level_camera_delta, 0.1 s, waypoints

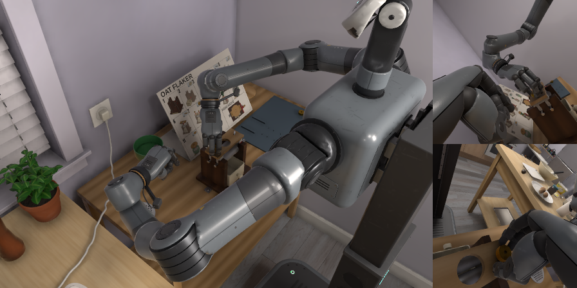R -3 899 919, 0 100 1, 0 1 -100, 30, tips 16 24 123, 26 71 124, 6 70 125, -13 40 66. L -128 845 791, 33 74 58, -36 67 -65, 0, tips 23 -44 80, 24 -48 124, 6 -44 75, -13 -40 67. Base. Camera 1090, 0 69 72, 100 0 0

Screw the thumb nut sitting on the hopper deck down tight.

R500499499500445500493t501504500i500496500m500495500r500500500 L500500500500499500500t500499500i500501500m500501500r500501499 B500500500
